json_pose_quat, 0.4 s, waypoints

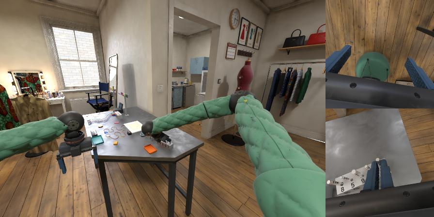R 776 -453 77, 10 -76 -65, -99 -13 0, 6. L 713 54 132, 0 0 -100, 0 -100 0, 110. Camera 145 -48 534, 83 -47 -29, -49 -87 0
{"right": {"position": [0.776, -0.453, 0.077], "rotation": [0.277, 0.682, -0.598, 0.316], "gripper": 0.006}, "left": {"position": [0.713, 0.054, 0.132], "rotation": [0.001, -1.000, 0.000, 0.001], "gripper": 0.110}}

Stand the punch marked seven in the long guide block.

{"right": {"position": [0.776, -0.452, 0.068], "rotation": [0.277, 0.683, -0.598, 0.317], "gripper": 0.021}, "left": {"rotation": [0.001, -1.000, 0.000, 0.000]}}
